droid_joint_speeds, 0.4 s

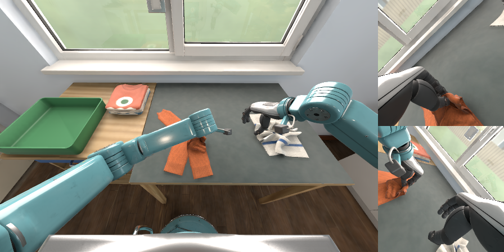R joints 46 59 -34 129 55 -78 31, 470 -239 913, 0 0 -100, 93 38 0, 46, tips 15 16 125, 21 77 125, 4 78 125. L joints 58 1 -67 94 10 -100 73, 502 -46 819, -1 -1 -100, -100 -9 2, 0, tips 15 -34 125, 22 -49 125, 5 -50 126. Torso joints 244. Base. Head 0 52. Camera 170 0 1292, 62 0 -78, 0 -100 0

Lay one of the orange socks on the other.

[0.00, 0.00, 0.00, 0.00, 0.00, 0.00, 0.00, 0.52, 0.000, 0.000, 0.000, 0.000, 0.000, 0.000, 0.000, 0.000, 0.000, 0.45, -0.10, 0.10, 0.27, 0.59, -0.59, 0.16, 1.00, 0.000, -0.001, -0.002, 0.000, 0.000, 0.000, 0.000, 0.000, 0.000, 0.001, 0.000, 0.000, 0.000, 0.00, 0.00]
